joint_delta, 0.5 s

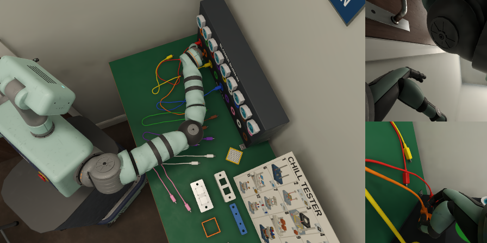R joints 86 44 -61 72 71 -54 -4, 749 -132 851, 49 -29 -82, 52 86 1, 3, tips 14 27 91, 16 48 93, 6 38 53. L joints -30 23 -18 144 0 79 27, 238 229 1001, 48 -50 72, -5 -83 -55, 81, tips 13 10 103, 18 -89 104, 3 -90 105. Torso joints 137. Base. Camera 187 -480 1875, 24 20 -95, 63 -78 0

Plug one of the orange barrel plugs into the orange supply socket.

R503490504451523519447497t504525483i505477481m500500500 L502499499499501497500500t500500500i500500500m500500500 B500500500
